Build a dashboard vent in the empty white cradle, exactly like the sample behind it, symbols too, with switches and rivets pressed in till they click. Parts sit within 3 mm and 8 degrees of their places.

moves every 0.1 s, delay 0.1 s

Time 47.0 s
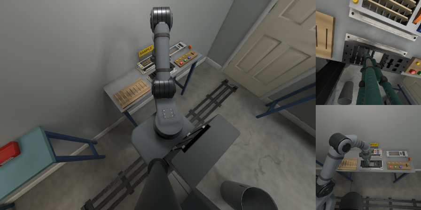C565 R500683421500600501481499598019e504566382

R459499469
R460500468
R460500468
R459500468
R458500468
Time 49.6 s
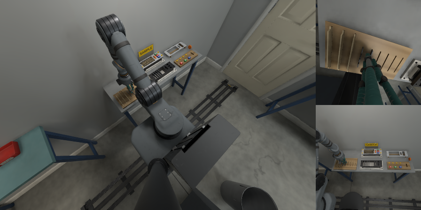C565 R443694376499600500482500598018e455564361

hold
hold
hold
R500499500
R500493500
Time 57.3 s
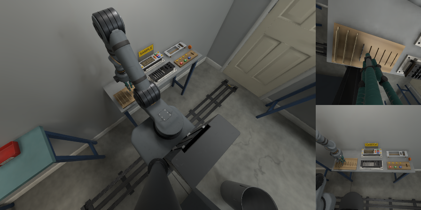C565 R442684376500600501482499598020e456557354

R493517496
R498511500
R500505500
hold
R500500500
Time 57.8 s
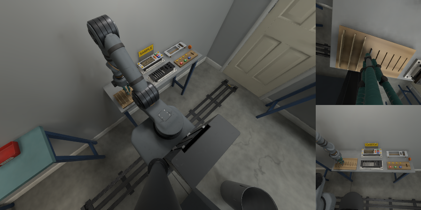C565 R436691371500600501482499598020e451562355

hold
hold
R500504500
R500508499
R500508499
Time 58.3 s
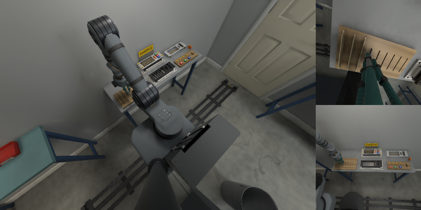C565 R436692371500600501482499598020e450563355

R500506500500500500481
R500504500
hold
hold
hold
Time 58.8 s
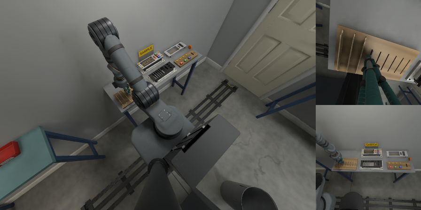C565 R436695371500600501481499598009e449565357

hold
R500499500
R500492500
R501482500
R505469503
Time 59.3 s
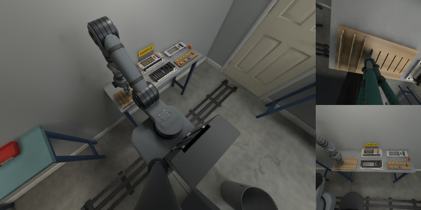C565 R436692371500600501481499598007e450564356

R511462509
R524471519499500500500
R536485528
R542496534
R542500534
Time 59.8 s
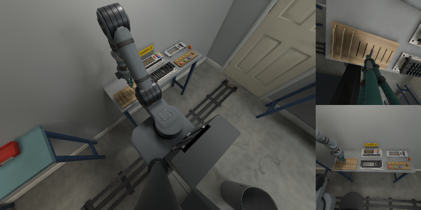C565 R448679380499600500481500598007e463554355

R542500533
R543499533
R543500534
R542501534
R542501533
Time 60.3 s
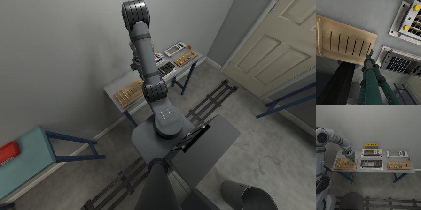C565 R471679399499600500482500598007e481555367

R542500533
R541500533501499500500
R542500534
R541500533
R539500531
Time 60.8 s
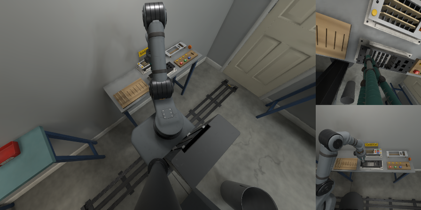C565 R494679417500600500480500598007e498560377

R534500528
R529500524
R523501518
R518503514
R510505508
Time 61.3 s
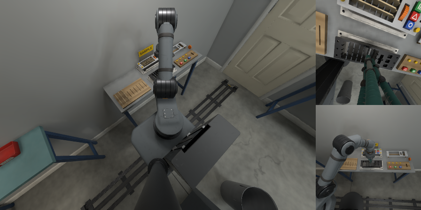C565 R510679429500600500480500598007e510567384

R504506504
R500504501
hold
hold
hold
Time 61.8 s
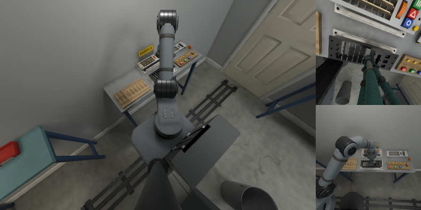C565 R512681431500600501481499598007e512570385

hold
R500501500
R500502500500500499500
R501503500
R500503500
R500504500
R500504500
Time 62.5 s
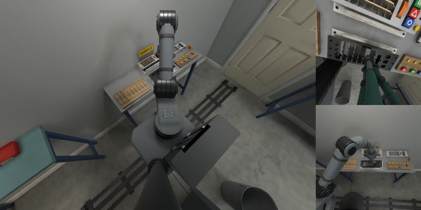C565 R512682431501600501480500598007e512570386

R500505500
R500505500
R500505500
R500505500
R500505500
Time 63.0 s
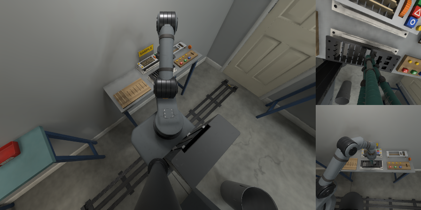C565 R512685431501600500481500598007e512572387

R500505500
R500505500
R500505500
R500504500500500500510
R500503500500500500505
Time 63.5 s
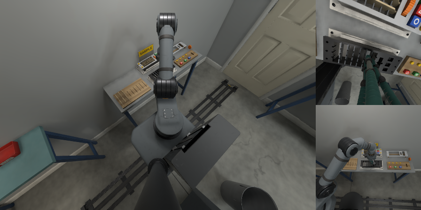C565 R512687431501600500481500598007e512573387

hold
hold
hold
hold
hold
R500492500
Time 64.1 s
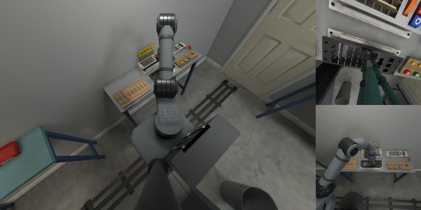C565 R512688431501600500481500598013e512574388

R497484498500500500507
R485483487
R471487476
R462492470
R459497467
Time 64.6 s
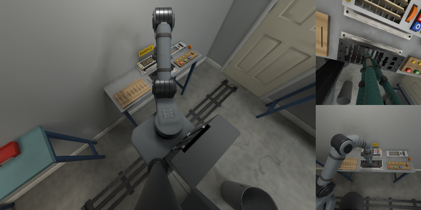C565 R504681424500600501481499598019e507567383

R458500466
R459500466
R459500466
R458500466
R458500466
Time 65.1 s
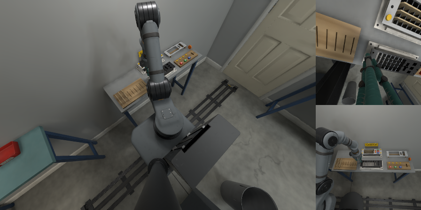C565 R481681406501600501481499598020e491559374

R458500466
R458500466
R459500466499501501500
R458500466
R459500467
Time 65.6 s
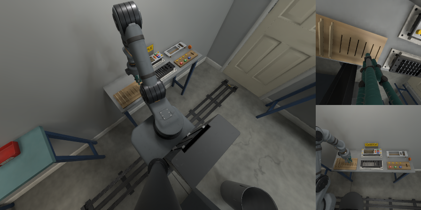C565 R458681387500600501482499598020e473555363

R459500467
R459501466
R460503467
R464506471
R475514480
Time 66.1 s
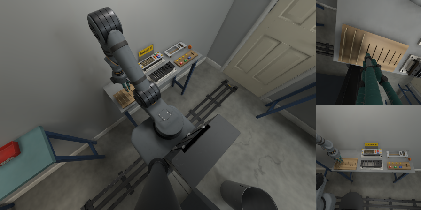C565 R436682369500600500482500598019e456555351

R486520489
R495518495
R498512499
hold
R500501500
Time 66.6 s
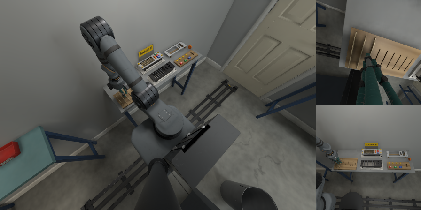C565 R431690364500600500482500598019e447561350

hold
hold
hold
R500504500
R500508500
R500508500
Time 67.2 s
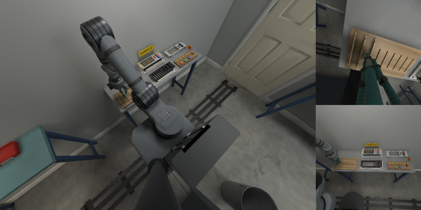C565 R431690365499600500481500598020e446562350

R500506501501500500481
R500504500
R500502500
hold
hold
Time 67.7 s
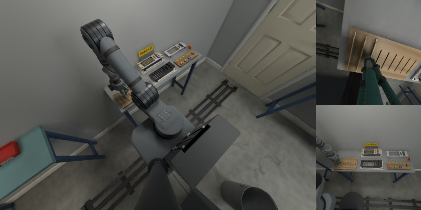C565 R431694365500600501481499598009e445564352

R500500500
R500499500
R500492500
R501482500
R503469502500502500500
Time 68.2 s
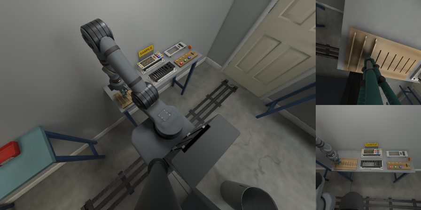C565 R431692365500600501481499598007e446563351

R508460506499505500500e523473484
R517467514499510500500
R524481521500516499500
R529493526500518499500
R529498527500519500500
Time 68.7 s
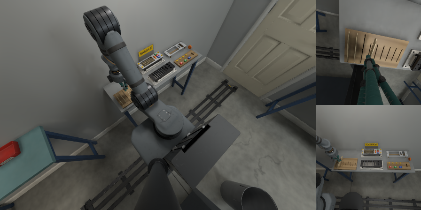C565 R437677371499600501496499600007e457552347

R529500525500519500500
R529500525500518499500
R528500525500518499500
R528501525500518500500
R528500525501518500500
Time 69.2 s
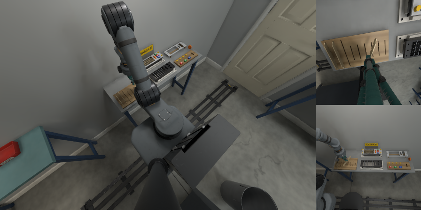C565 R453676385500600500531500595007e468553356

R529500525501518500500
R529500526500518500500
R529500525500519500500
R528500525501518499500
R528500525501518499500
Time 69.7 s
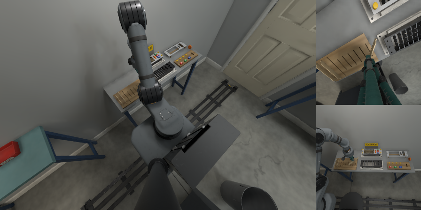C565 R469676398499600500561500579007e479555364

R529500526500518500500
R528500525500518500500
R529500526501518500500
R529500525501518500500
R527500524501517500500
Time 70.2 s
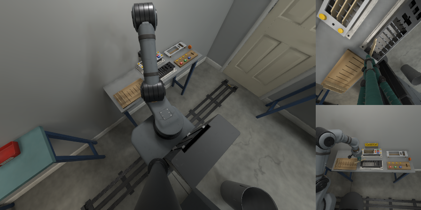C565 R483676411500600500583500556007e489559372

R526500523500517499500
R523500521500515499500
R519501518501513500500
R515504514501510500500
R511507510501507500500
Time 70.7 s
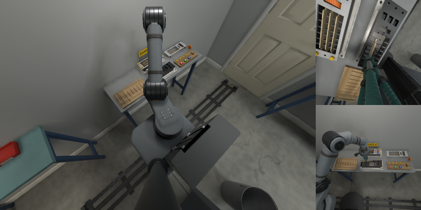C565 R498676424500600500596500526007e498564378

R506508506501504500500
R503506502
R501504500
hold
hold
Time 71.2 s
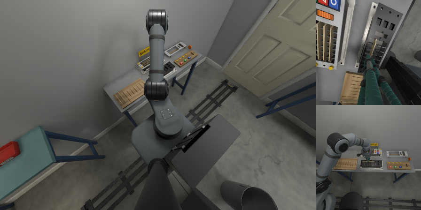C565 R501680427500600501598500519007e501568381

hold
hold
R499501500499500500500
R499503501
R499504501
R500504500
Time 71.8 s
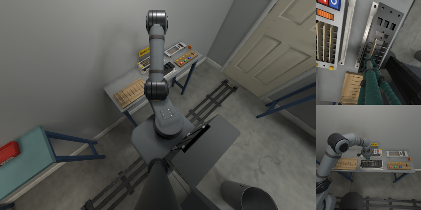C565 R501680427500600500598500519007e500568382

R500500500
hold
hold
hold
hold
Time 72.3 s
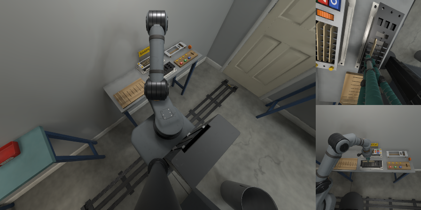C565 R501680427500600500598500519007e500569382

hold
R500500499499500501500
R500500498498500502500
R500500499498501503500
R501500500498501503500
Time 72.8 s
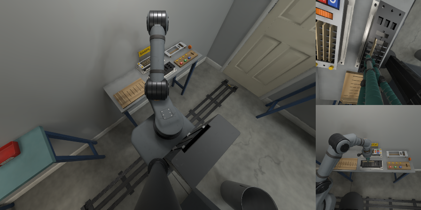C565 R501680427498600498598502519007e501569382

hold
hold
hold
R499500499
hold
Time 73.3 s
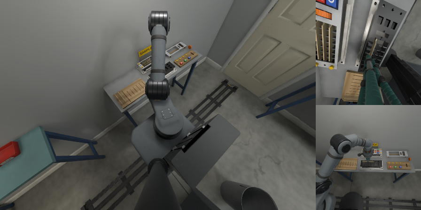C565 R501680427496600497598504518007e503570383

R500501500
R501503500
R501504500
R500504500
R500506500
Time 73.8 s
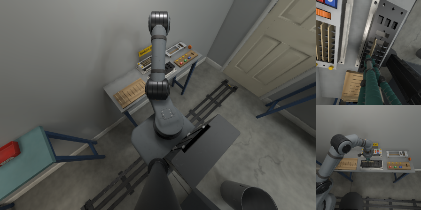C565 R501681426496600497598505518007e503570383

R499507500
R500500500500500500500
R499500500
hold
hold
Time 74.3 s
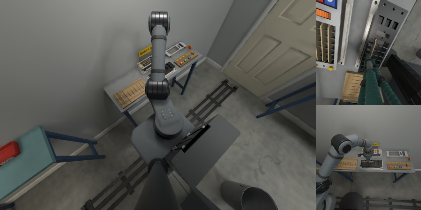C565 R501682426496600497598504518007e503570383

hold
hold
R500501501
R501502502
R500502502
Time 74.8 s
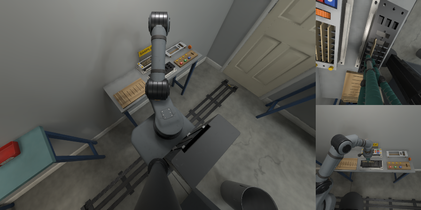C565 R501682427496600497598504518007e503570384

hold
R499502501
R499502500
hold
R499502499
